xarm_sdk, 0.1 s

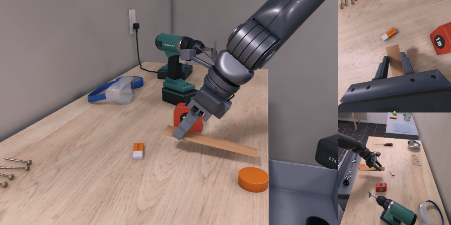R 640 -100 973, 40 -41 -82, -72 -70 0, 35. Camera 928 396 1244, -43 -82 -38, -89 46 -1
arm.set_servo_cartesian([640.1, -99.8, 973.0, -179.7, -35.2, -46.0])
arm.set_gripper_position(268)

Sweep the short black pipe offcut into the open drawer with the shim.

arm.set_servo_cartesian([683.3, -102.0, 982.1, -179.6, -36.8, -46.0])
arm.set_gripper_position(192)
